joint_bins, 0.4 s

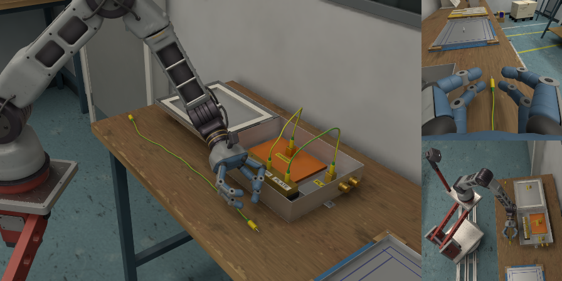R joints 77 40 113 -99 55 -120, 218 -631 75, -71 -54 -45, -60 80 -1, 30, tips 18 -23 130, 18 23 131, -18 20 146, -18 -20 147. Torso joints 404. Base. Camera -618 -659 758, 84 12 -54, 15 -99 2

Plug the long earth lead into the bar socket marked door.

130 133 133 106 131 142 61 128 128 128 128 128 128 128 128 128 128 128 128 128 128 128 128
